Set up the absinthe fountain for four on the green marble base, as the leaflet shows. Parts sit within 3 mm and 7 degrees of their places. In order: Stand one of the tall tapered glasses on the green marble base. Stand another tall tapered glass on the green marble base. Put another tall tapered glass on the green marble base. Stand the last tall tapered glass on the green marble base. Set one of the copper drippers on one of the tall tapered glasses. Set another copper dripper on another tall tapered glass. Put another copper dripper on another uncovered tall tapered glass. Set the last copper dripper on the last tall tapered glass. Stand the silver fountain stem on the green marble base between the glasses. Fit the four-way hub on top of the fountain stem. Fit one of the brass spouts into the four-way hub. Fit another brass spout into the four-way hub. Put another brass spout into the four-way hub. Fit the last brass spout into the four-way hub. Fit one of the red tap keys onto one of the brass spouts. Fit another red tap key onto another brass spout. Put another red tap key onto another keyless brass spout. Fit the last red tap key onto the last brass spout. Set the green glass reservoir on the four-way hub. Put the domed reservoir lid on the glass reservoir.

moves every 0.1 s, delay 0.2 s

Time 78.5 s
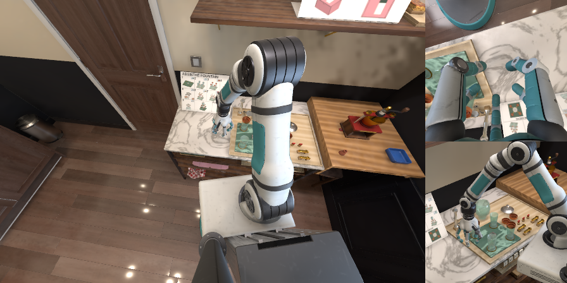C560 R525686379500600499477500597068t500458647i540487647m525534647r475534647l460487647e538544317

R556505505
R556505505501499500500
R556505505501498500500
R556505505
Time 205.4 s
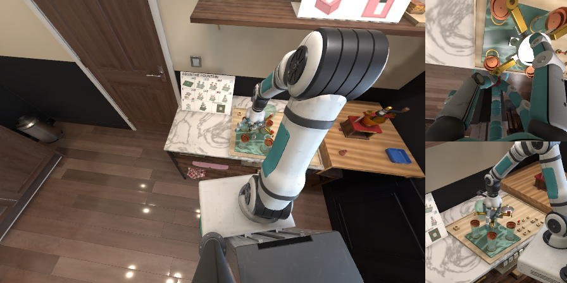C560 R562670373502600501559500419004t500491646i590471645m506509646r494508646l411471646e551535302

hold
R501500499
R502502499500500499500
R502504499
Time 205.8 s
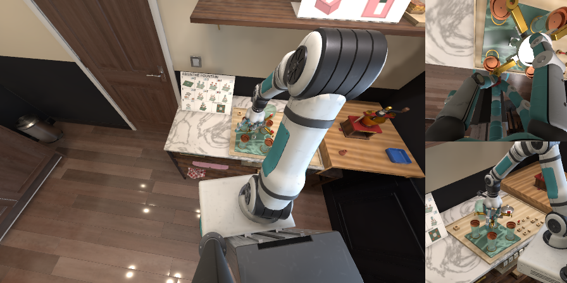C560 R562670373502600501559500419004t500491646i590471645m506509646r494508646l411471646e551535302

R501504499
R501504499i499500500m493490492r510486489
R501504499
R501505499
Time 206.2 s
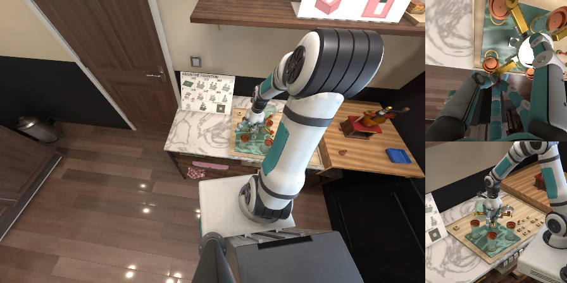C560 R562672373503600501559499419004t500491646i590471645m506509646r494508646l411471646e551536303

R500505499
R500504500
R500502500
R501502500
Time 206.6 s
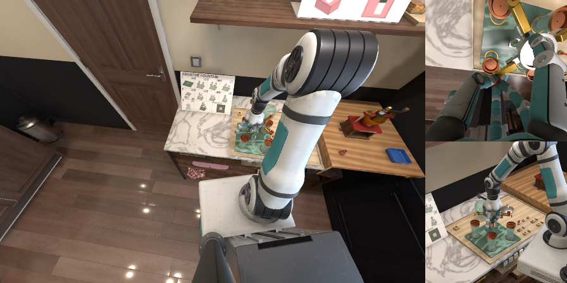C560 R562675374503600501559499419004t500491646i589471645m507509646r494508646l411471646e551537305

hold
hold
hold
Rt500513492m495492495r507489492
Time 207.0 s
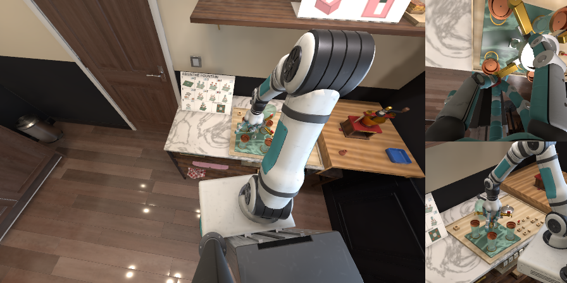C560 R562676374503600501559499419004t500491646i589471645m507509646r494508646l411471646e552537306

Rt500504498m498497499r503496498
Rt500499500m500501500r500501500
hold
Rt500500499m500501499r500501499
Rt500500499m501501499r500501499
Rt500497500i503499499m502502500r498502500l497499498
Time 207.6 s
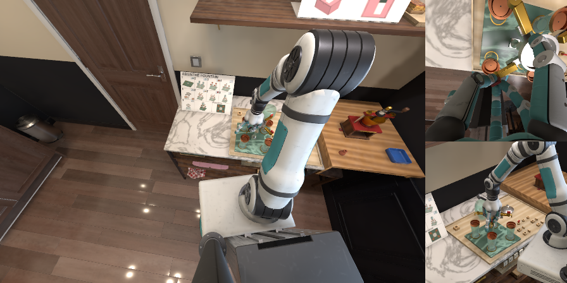C560 R562676374503600501559499419008t500489647i589471645m508510646r493510647l411471646e552537306

Rt500493500i510497495m503504500r497504500l490497495
Ri513496493l485495490
Rt500496500i513496492m501502500l484494489
Ri513496491l489496491
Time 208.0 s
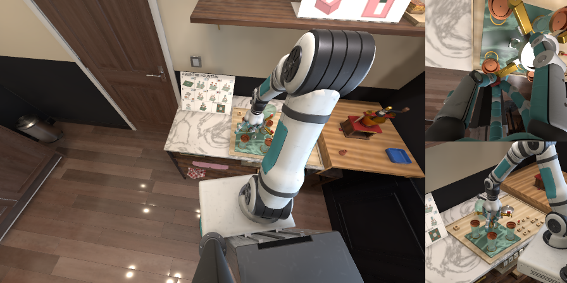C560 R562676374503600501559499419015t500485646i594469643m510513646r492512646l404469643e552537306

Ri511497492m500500501l491497492
Ri509497493r499500500l494498495
hold
Rl497499497
